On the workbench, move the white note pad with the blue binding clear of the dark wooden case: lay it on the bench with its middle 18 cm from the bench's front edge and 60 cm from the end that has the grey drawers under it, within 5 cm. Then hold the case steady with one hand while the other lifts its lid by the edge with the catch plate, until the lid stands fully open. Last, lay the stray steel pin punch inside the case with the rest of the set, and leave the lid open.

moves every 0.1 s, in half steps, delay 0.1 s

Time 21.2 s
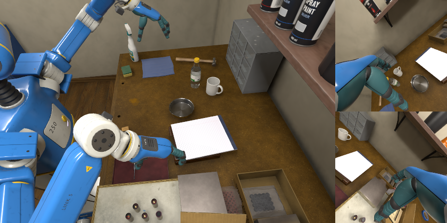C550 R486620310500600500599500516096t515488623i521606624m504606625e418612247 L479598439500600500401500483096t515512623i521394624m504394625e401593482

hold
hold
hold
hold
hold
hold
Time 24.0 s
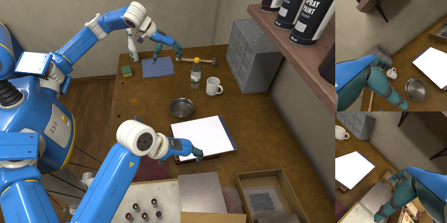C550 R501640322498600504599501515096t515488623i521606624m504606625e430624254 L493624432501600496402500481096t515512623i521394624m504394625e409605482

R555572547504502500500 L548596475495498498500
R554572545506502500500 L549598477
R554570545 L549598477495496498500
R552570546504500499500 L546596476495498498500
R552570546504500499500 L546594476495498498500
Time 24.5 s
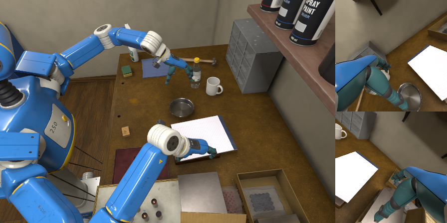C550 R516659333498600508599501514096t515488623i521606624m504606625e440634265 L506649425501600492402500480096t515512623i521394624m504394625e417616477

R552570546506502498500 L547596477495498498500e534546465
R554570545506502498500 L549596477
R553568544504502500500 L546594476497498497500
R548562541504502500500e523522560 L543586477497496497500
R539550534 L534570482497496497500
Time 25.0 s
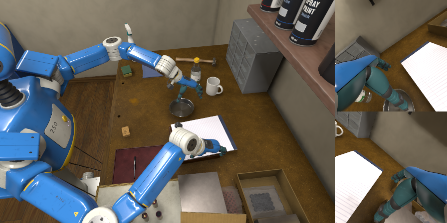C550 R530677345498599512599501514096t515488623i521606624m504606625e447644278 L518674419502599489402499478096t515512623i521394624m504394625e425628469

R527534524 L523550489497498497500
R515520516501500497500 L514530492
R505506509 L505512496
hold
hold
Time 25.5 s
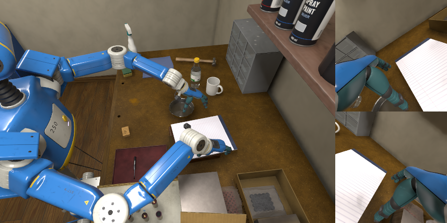C550 R537686350498599513599501513096t515488623i521606624m504606625e450647286 L525686416503599486403500476096t515512623i521394624m504394625e428635463

R497496499
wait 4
R496494500 L496494500
R496492500
L496494501
hold
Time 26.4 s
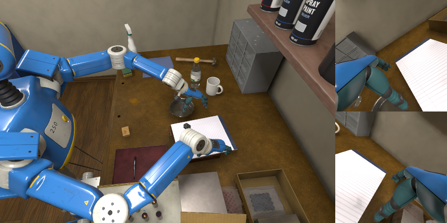C550 R537686350498599513599500513096t515488623i521606624m504606625e449646286 L525686415504599487403500476096t515512623i521394624m504394625e428635463

hold
hold
R499510503 L498510501
R500526504502500499500 L498526501
R500550504 L500548500
R502564506 L502564499
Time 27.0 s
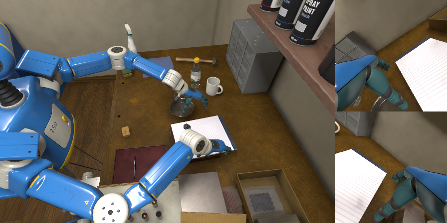C550 R537687351498599513599500513096t515488623i521606624m504606625e449648287 L525687416504599487403500476096t515512623i521394624m504394625e428636463

R501568508 L501568497
R499558509 L502558495
R494542511500498500500 L501540491500500500500e507516480
R492526514 L499524487
R494510513 L499510487
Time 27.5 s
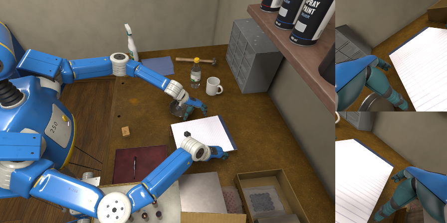C550 R538702353498599514599500513096t515488623i521606624m504606625e448655290 L526702415503599487403500476096t515512623i521394624m504394625e428644459

R495502508 L498502490
hold
R497496503
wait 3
R497496503 L499496498
R497496508t502500500 L500496494t501501500
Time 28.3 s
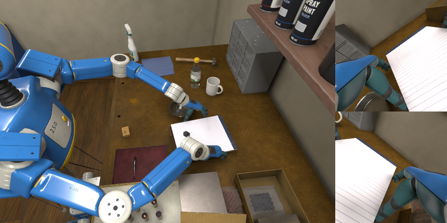C550 R537705355498599514599500514096t514488623i521606624m504606625e448655291 L526705412503599487403500477096t515512623i521394624m504394625e429644457

R495496510 L500496489
R494496513i501500500 L500496489
Ri502500500 L498496490t504500500
R494496513t505499500 L498496490i502500500
R494496513t506499500i504500500 L499496487t506500501i503499500
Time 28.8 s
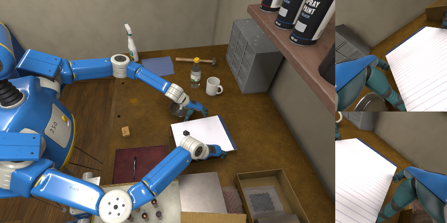C550 R537705355498599514599500513096t512488623i519606624m504606625e448655292 L526705412503599487403500476096t512513623i519394624m504394625e430644456

R494496513 Lt507500501
R495494515t508499500 L499494487t508500501i504499500
R495488515i505500500 L499490486t509500501i505500500
R495480515t509499500 L499480486t510500501
R493466516t509499500i506500500 L499468486
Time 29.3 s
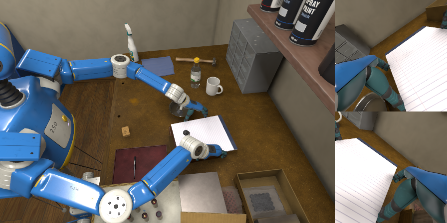C550 R537705356498599513599500513096t512488623i519606624m504606625e449655292 L526705412503599487403500476096t511512623i519394624m504394625e430644456

R491460516t510499500 L496460484t511500500i506499500
R491458516t510499500 L496458484t512501500
R491464516t511499500 L496464484t513501500
R493472516i506499501 L498474484i506500500
R493482516t512498499i506497501 L498482484t513501500
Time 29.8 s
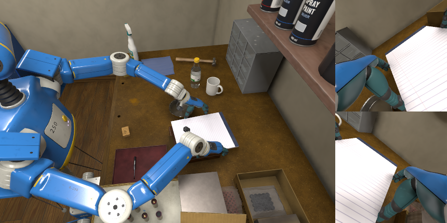C550 R537699356498599513599500513096t513488623i520606624m504606625e449653291 L526699412503599488403500476096t512512623i520394624m504394625e430641457

Rt512499499i506496501 Lt513501500i506500500
Rt513499499i506495501 Lt514501500
Rt510501500i505495502 L497492482
Rt511501500i505494502 Lt514500500
Rt505503500i505493502 Lt514500500
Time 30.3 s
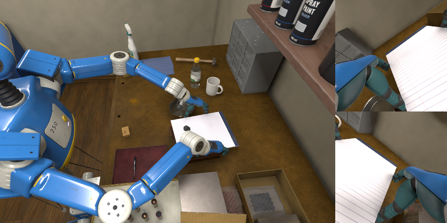C550 R537697355498599513599500513096t514487622i521604624m504606625e449652291 L526697412503599488403500476096t513513623i521395624m504394625e430640458

Rt508504501i505492502
Rt508504501i504492502 Li505500500
Rt503505501i504490503 Lt514499501i505501500
Rt506504501i504489503 Li504501500
Lt513498501i504502500
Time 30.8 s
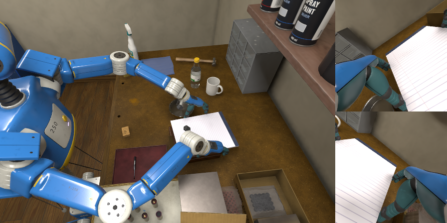C550 R537697355498599513599500512096t511488622i521602625m504606625e449652291 L526697412502599488403499476096t516514622i522397625m504394625e430640458

Rt506503501 Li504504501
Rt508504501i505490502 Lt512496501i504505502
Rt507504501 Lt512495502i503506502
Rt504504501 Li503506502
Rt508503501 Lt512493502i503504501
Rt508503501i505491502 Li503504501
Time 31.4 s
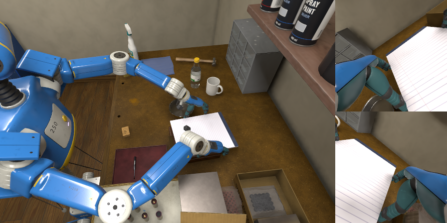C550 R537697355498599513599500512096t511489621i520599626m504606625e449652291 L526697412503599488403500476096t516516622i521401626m504394625e430640458

Lt512492503
Ri505490502 Lt512491503
Rt506503501
Rt503504501i506491502 Lt512491503
Rt507503501i506490502 Lt512490503i503505501
Rt507503501
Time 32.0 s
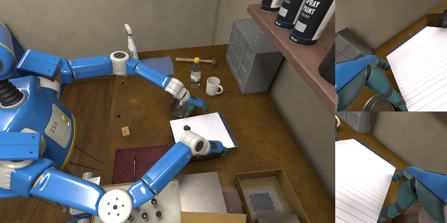C550 R537697355498599513599500512096t511489621i520599626m504606625e449652291 L526697412503599488403499476096t515514622i521401626m504394625e430640458

Rt508502501i506491502 Li503505501
Rt506503501 Li503504501
Rt504503501
Rt503503501
R487494522t507503501 L497492486
R482492531t507502501i505492501 L492490495i503505501
R471490546t508502501 L480488510t512493502
R456488562t506502501i506493501 L465486526
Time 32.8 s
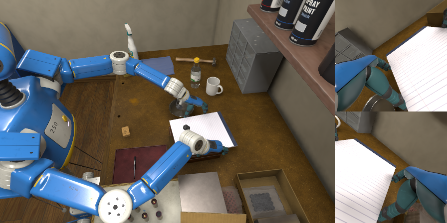C550 R536697357498599513599500511096t511490622i521598626m504606625e449652291 L525697413503599488403500476096t515512623i521402626m504394625e429640459

R440488577t503503501i505491502 L450488541
R425490589t508502501 L433490554
R413492592t507502501i505490502 L421492557i504505501e443492574
R403496592t508502501i505492502 L413494558e435486575
R399498587 L409496553
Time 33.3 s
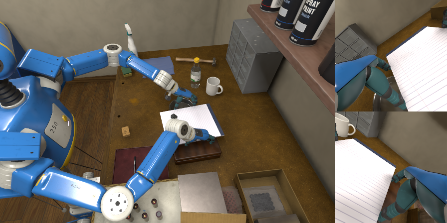C550 R522696372499599513599500512096t511489622i521597626m504606625e449655294 L511696429503599488403500476096t515512623i520403626m504394625e418639475

R395500584t508503501i506493501 L406498550i504505501
R395500582i506493501e500516534 L405498548t513494502i504506501
R395500582i506494501e501516540 L407500547
R395500582e499518548 L407500547
R393500583i505495501e498520555 L405500548
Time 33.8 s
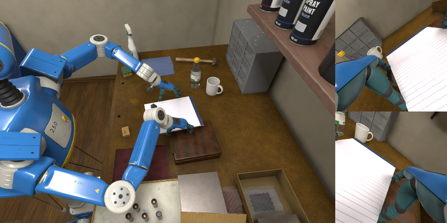C550 R502697387499599513599500512096t511489622i521597626m504606625e449659299 L491697444503599488403500476096t515513623i520403626m504394625e397635493

R393500583i505493502e497518559 L405500548i504506501
R394500580 L407500547
R396500579i505494501 L406500545i504506502
R396500579i506494501 L408498545i504507502
R396498579i506495501 L408500545
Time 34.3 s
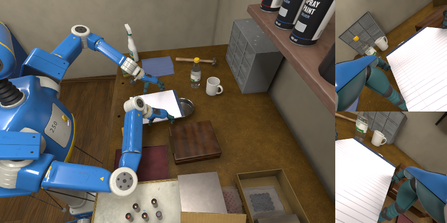C550 R477699406499599513599500512096t510490622i521598626m504606625e448664312 L465699463503599488403500476096t515512623i520403626m504394625e373625502

R395500577i506496501 L408500545i505507501
R401504575e482510580 L413504542t513493502i505506501
R411512574e479508577 L424512541i505505501
R428522569e476510570 L439526537
R446536564e472514560 L459540531i506504501
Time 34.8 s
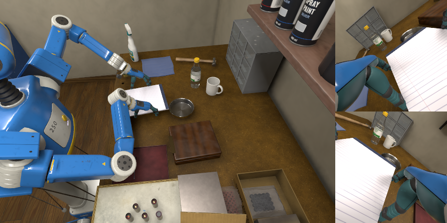C550 R456702422498599513599500512096t510490622i521599626m504606625e444668329 L444701479503599488403500476096t516512623i520404627m504394625e353611502

R462546556e473516547 L475550523t512493502
R475550546e476516537 L488552513i506505501
R482544535i506496501e480514527 L494546502
R486532525 L499536492i506505501
R486520518 L501524485t511494502
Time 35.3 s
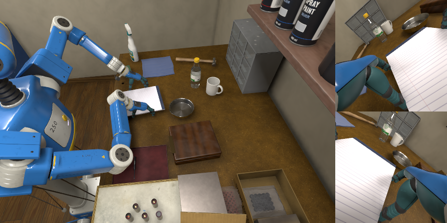C550 R451714432498599512599500512096t510490622i521599626m504606625e439672338 L439714488503599488403500476096t516511623i520403626m504394625e351612502

R488510513 L503512480
R489502511 L503504481
R491496505 L502498484
R492496501 L502496489t511495502i506505501
R495496493 L500496496
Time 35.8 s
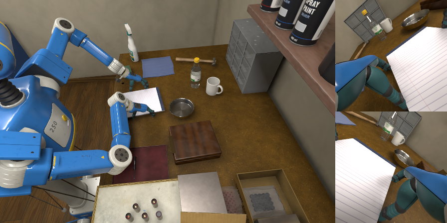C550 R450717432498599513599500512096t510491622i521599626m504607625e437673339 L439717489503599488403500476096t516511623i521403626m504394625e352615502

R498496488 L499496503i504504501
R500496483 L495496510t507496501i503504501
R501494480t503501500 L495496515t504498500
R500494478t503501500i500498500 L494494517t501501500i499497499
R501496480t498497500i496507498 L494494513t493504499i496489498
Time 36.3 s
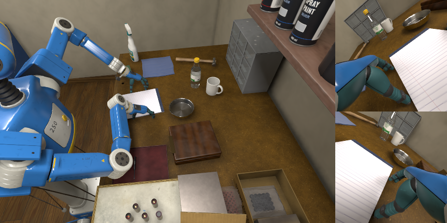C550 R451717428498599514599500514094t518492623i527595627m504606625e438674335 L439717492503599486403500477091t525507625i526408628m504394625e352614502

Rt494496500i495510497 L496496506t491505499i496488497
Rt495496500i496510498 Li497491498
Rt500498500 Lt496502499i498496499
Rt502499500
hold
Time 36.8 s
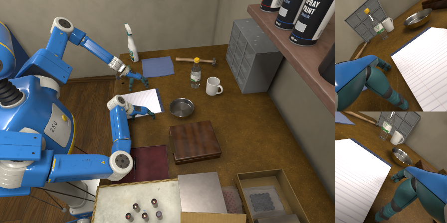C550 R451717427498599514599500514096t515488623i522606624m504606625e439675333 L438717493503599486403500477096t516511623i521395624m504394625e351614502

hold
hold
hold
R500498496 L498498494
hold
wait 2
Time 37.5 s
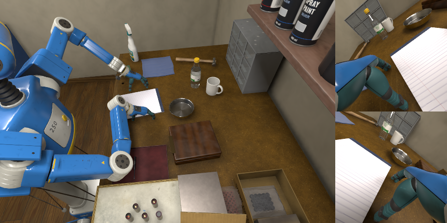C550 R451717427498599514599500514096t516488623i521606624m504606625e439675333 L438717493503599486403500477096t516512623i521395624m504394625e351614502

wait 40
R499488498t500506501i500496501m500496500 L499488496t500494501i500503501m500504500
R500476496t500517501i500484501m500488500 L500476494t500483501i500512501m500512500
R503458486m500488500e513482495 L503458486m500512500
R509444473t499514500i500488500m500488500e519478484 L511444474t499487500i500511500m500512500
R517434457501500497500t499514500i500489500m500488500e524474469 L523434455498498501500t499487500i500510500m500512500
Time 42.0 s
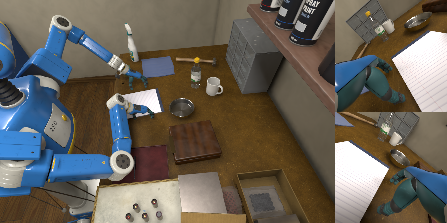C550 R452711425498599514599500514075t516503624i521591625m504595625e440673332 L439712492503599486403500477076t516497624i521406626m504405625e350611502

R526436440500502496500t500515500i500488500m500488500e526478456 L533436436496496500500t500492500i500511500m500512500
R529450431500502489500t500515500i500488500m500488500e524480446 L542448421491490499500t500491500i500511500m500512500
R530466428498502484500t500512500i500488500m500488500 L549464412489484498500t500498500i500499500m499500500
R529480426498500477500i500490500m500488500 L555478404483480496500t500490500i500502500m500501500
R527490427499500475500t500501500i500495500m500489500 L557488398479476495500t500498500i500504500m500504500
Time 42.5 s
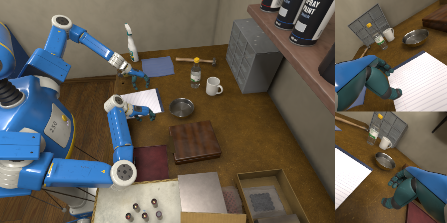C550 R458699410507599514599491513038t515522624i521574626m504577625e446668320 L449699474505598480405499469054t515486624i521417626m504417625e353611502

R527496427498502473500t500501500i500496500m500495500 L557492398477474496500t501493499i500508499m500505499e569556507
R528496429498502473500m500500499 L559492398477474496500t500502500i500503500m500504500
R528496429498502473500t501509498i500492498m500499499e502484435 L557492398479474495500t500494499i500504499m500502499
R527496427498502473500t500503500i500497500m500498500e500482434 L556494396479474495500t500503500i501500500m500501500
R527496427500502472500t501509498i499494498m500495499e495482433 L558492396479472495500i501500500m500501500
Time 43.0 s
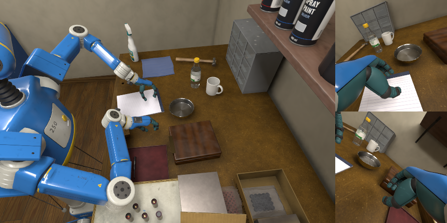C550 R466699392530595512594469512026t515527624i521566625m504570625e446666303 L463698448514592464414493449042t515480624i521423625m504422625e370625503

R527498427500502472500t500499500i500502500m500501500e491484433 L556494396479472495500t500505501i500499501
R527498427498502473500t500496501i500504501m500500501 L558492396476474494500
R527496427497502471500m500501501 L555494395476474494500
R527496432498502473500i500503501 L553494404479476495500e581560449
R523498437499502477500 L545494412483478496500e577550444
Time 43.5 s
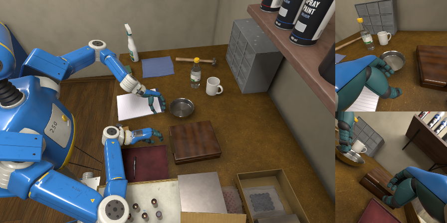C550 R474698375552585510584448512028t515526624i521568626m504569625e444662286 L478697422527583451428484433046t515484625i521423626m504423625e392643495

R518498452500502483500 L534494433488484496500e557534454
R510498470499500487500 L521496455490488497500
R503496486500500494500 L510496481
hold
hold
